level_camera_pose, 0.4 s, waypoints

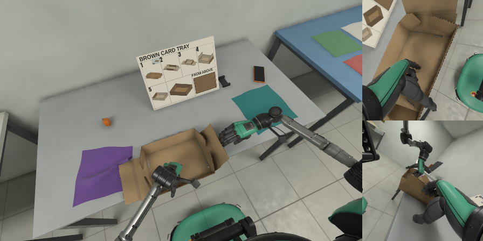R 195 720 306, -47 87 -16, -82 -50 -28, 70, tips 15 5 125, 21 90 125, 4 89 125, -12 90 121, -27 90 109. L -53 768 152, -7 95 -31, -21 -32 -92, 76, tips 18 17 122, 14 -106 123, 6 -44 74, -10 -40 66, -21 -39 59. Base. Camera 1601, -3 86 51, 100 4 0
R549680326453587484418450472070t500500500i500500500m500500500r500500500l500500500 L487692288493595469479468408076t500500500i500500500m500500500r500500500l500500500 B500500500

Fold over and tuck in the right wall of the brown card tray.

R549680327453587484418450472070l500501500 L485694288488594468466466413071t495492502i505494498l500500499
